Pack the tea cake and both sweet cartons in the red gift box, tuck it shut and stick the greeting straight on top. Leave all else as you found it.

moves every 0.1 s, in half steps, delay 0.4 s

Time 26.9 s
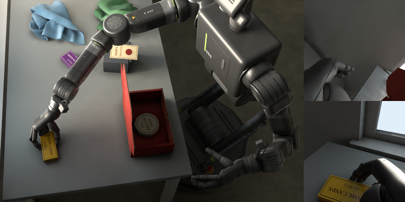C558 R429818400515582445404500473047t515515624i524576625m506576625r490541557l478541552e489765498 L566785370415531543546503589096t515512623i521394624m504394625r487393622l472396602e660820417

R500480502
Rt502514498r500501500
hold
hold
R502492502 L502492502e506494499
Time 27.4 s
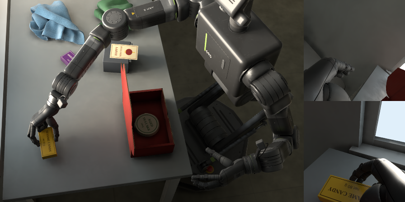C558 R429810400515582445404499473047t515515624i524576625m506577625r490542556l478542551e487760499 L566785370415531543546503589096t515512623i521394624m504394625r487393622l472396602e660820417

R502476502e510510499 L502480502e519474494
R502454502498500502500e523510494 L502462504500500502500e529452490
R502440504e531500487 L504448504e531438487
R502436502e534484479 L504438502e528436480
R502446502e534476473 L502444502e520440482
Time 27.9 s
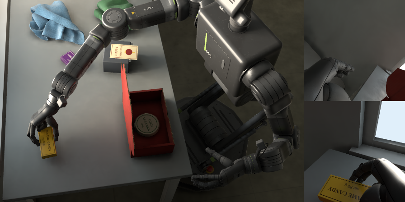C558 R429809400515582445404499473047t515515624i524576625m506576625r490543556l478542551e487759499 L566784370415531543546503589096t515512623i521394624m504394625r487393622l472396602e660820416

R500454502e533470471 L498452500e515444487
R500456502e533464471 L498454500e515444491
R500458502e533458467 L500456502e517444491
R500470502e533454463 L500466502e516446499
R502488502500500498500e529464464 L500480502500500498500e516458501
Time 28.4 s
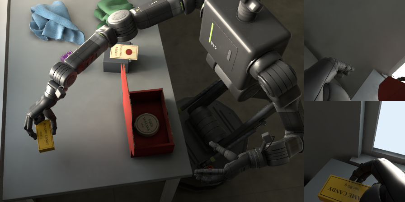C558 R429795400515582444404499473047t515515624i524576625m506576625r490543556l478542551e494758496 L566771370415531543546504589096t515512623i521394624m504394625r487393622l472396602e667806412

Re518484477 L500494502e510478501
R500504502 Le506494499
hold
hold
hold
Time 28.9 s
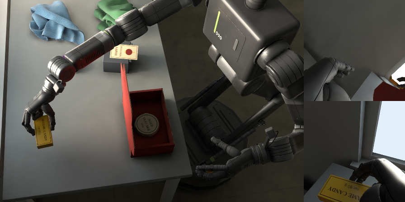C558 R429788400516582444404500473047t515515624i524576625m506576625r490543556l478542551e502748488 L566763370415531543546503589096t515512623i521394624m504394625r487393622l472396602e671793411

R512482505
R527470508500502502500
R549456514500502504500
R565444518500500504500
R581432519500500504500e486532565
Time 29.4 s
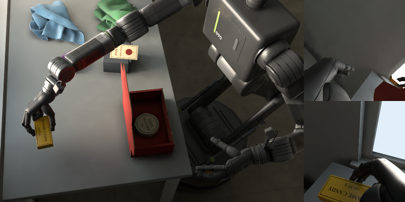C558 R429788400515582444404500473047t515515624i524576625m506576625r490543556l478542551e503748487 L566764370415531543546503589096t515512623i521394624m504394625r487393622l472396602e672792411

R589424520500500504500
R591424520500500504500
R591422520500500504500
R591422520499500506500
R589420520
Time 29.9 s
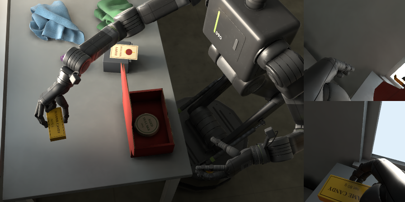C558 R443776403512582444403496474047t515515624i524576625m506576625r490543556l478542551e500758501 L566764370415531543546503589096t515512623i521394624m504394625r487393622l472396602e672792411

R591420520500500504500
R589420520500500504500e490478499
R591420520499500506500
R590422522
R595428520500498504500
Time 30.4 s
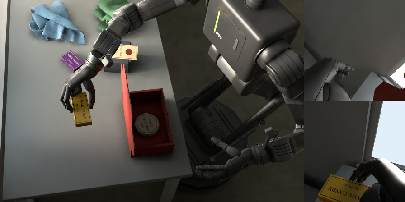C558 R465758408507583444404492475047t515515624i524576625m506576625r490543556l478542551e499760509 L566764370415531543546503589096t515512623i521394624m504394625r487393622l472396602e672792411

R599436518502498504500
R605454519500498504500e501474468
R611476520e496468478
R611508518500498502500e495472490
R605536513500496500500e497480492
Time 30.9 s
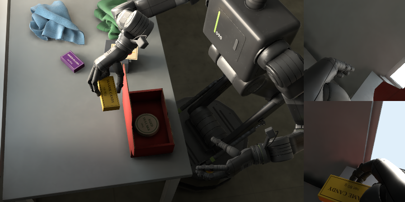C558 R488740413503582443404487476047t515515624i524576625m506576625r490543556l478542551e497755506 L566764370415531543546503589096t515512623i521394624m504394625r487393622l472396602e672792411

R595562512e498490498
R583576511e502512498
R567588514500498496500e514538501
R553600515501500492500e519560508
R533608517501504490500e520568526
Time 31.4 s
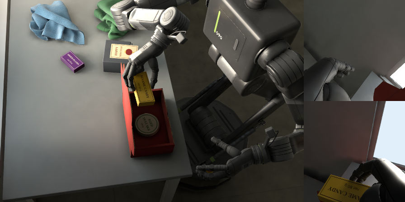C558 R515741416502582443404485475047t515515624i524576625m506576625r490543556l478542551e496749502 L566764370415531543546503589096t515512623i521394624m504394625r487393622l472396602e671792411

R512610519501506490500e519566542
R492612521501508490500e515562558
R478612522501508488500e514556567
R472602520501508488500
R472592518503508490500e523548560
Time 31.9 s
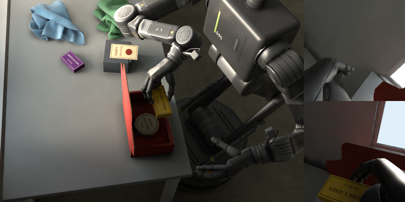C558 R528765420505582443404489476047t515515624i524576625m506576625r490543556l478542551e499759504 L566763370415531543546503589096t515512623i521394624m504394625r487393622l472396602e671792411

R477572516503508492500
R485548511
R489524507500502498500
hold
hold
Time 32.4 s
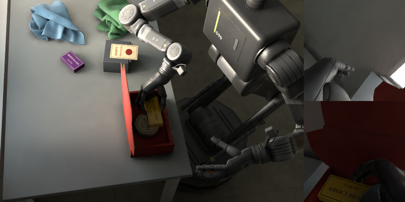C558 R524789424508582443402497482047t515515624i524576625m506576625r490543556l478542551e504773519 L566763370415531543546503589096t515512623i521394624m504394625r487393622l472396602e672792411

Rt503514498i499492499
hold
hold
hold
R496500500t500514498
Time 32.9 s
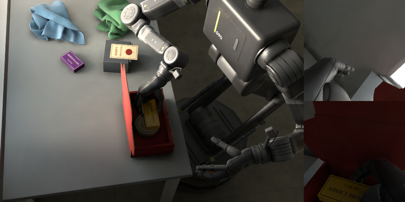C558 R522795426509582444401500484047t515515624i524576625m506576625r490543556l478542551e506776523 L566764370415531543546503589096t515512623i521394624m504394625r487393622l472396602e672792411

hold
hold
hold
R498514504
R498532504498500498500
R498552504e512516521
